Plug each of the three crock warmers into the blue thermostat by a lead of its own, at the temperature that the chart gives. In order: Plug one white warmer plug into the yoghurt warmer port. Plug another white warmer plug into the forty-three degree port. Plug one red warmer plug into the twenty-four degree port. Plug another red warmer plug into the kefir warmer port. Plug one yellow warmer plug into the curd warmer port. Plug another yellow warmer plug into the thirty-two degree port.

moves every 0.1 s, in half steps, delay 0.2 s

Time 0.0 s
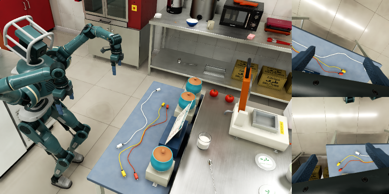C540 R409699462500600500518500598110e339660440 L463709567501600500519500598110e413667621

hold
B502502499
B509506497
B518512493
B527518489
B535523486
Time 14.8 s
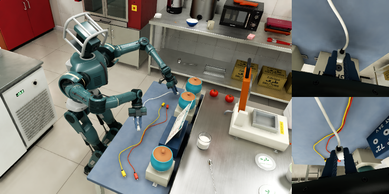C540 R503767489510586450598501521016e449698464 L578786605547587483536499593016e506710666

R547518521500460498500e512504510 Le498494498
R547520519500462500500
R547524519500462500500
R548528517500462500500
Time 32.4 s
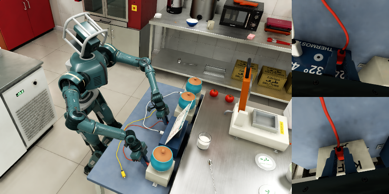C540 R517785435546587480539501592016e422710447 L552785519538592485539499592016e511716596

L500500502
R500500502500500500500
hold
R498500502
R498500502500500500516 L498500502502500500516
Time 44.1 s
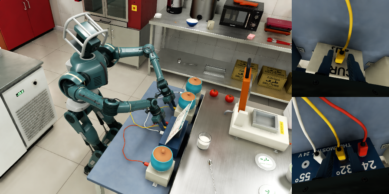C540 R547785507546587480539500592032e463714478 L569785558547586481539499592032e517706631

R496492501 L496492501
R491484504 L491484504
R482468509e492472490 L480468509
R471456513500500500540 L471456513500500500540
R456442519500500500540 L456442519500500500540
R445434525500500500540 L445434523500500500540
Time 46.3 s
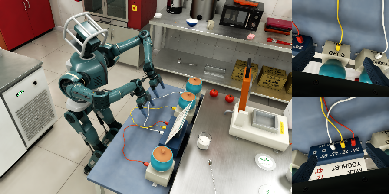C540 R521757518546587480539501592110e453694469 L542757569547586481538499592110e509688650

hold
hold
hold
hold
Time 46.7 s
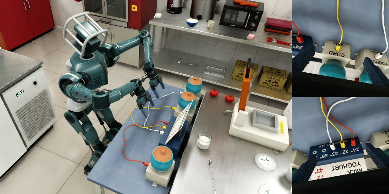C540 R521757518546587480539501592110e453694469 L542757569547586481538499592110e509688650

done
